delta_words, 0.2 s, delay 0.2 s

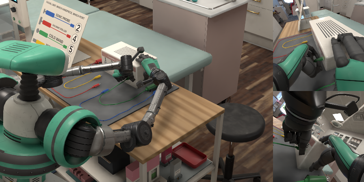R 4 940 1713, -28 66 70, -26 -75 61, 96, tips 15 -12 123, 22 106 124, 5 106 125, -13 107 122, -28 104 102. L -54 981 1704, 35 88 33, 68 1 -73, 2, tips 17 -35 106, 18 -58 109, 6 -45 62, -10 -43 56, -22 -42 51. Base. Camera 1037, -1 52 85, 100 2 0

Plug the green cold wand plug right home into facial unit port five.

R right 1 down 16 near 1 tipnear 2 tipright 1 close 7t500500500i500485504m501478501r500500500l500500500 L right 2 down 3 away 2 tipaway 0 open 9t500506500i499493499m500501506r500501502l500501501 B500500500
